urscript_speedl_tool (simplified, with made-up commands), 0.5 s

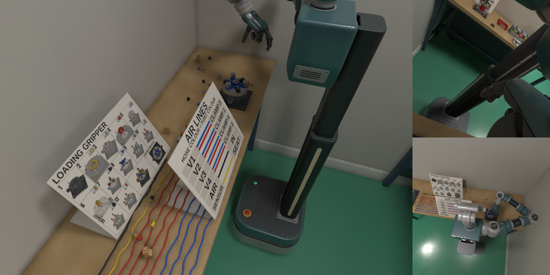R 214 576 1092, -1 100 1, 87 1 -49, 96, tips 15 -10 124, 23 104 125, 6 105 125, -10 40 66, -22 39 60. Base. Camera 884, 0 73 68, 100 0 0

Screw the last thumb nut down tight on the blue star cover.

speedl(in_tool([-0.031, -0.020, 0.223, -0.01, 0.00, -0.23]), a=5)
rq_move(123)
set_thumb([0.000, 0.042, 0.001])
set_index([-0.001, -0.043, 0.001])
set_middle([0.000, -0.039, 0.000])
set_ring([0.000, 0.000, 0.000])
set_little([0.000, 0.000, 0.000])
set_base([0.000, 0.000, 0.000])
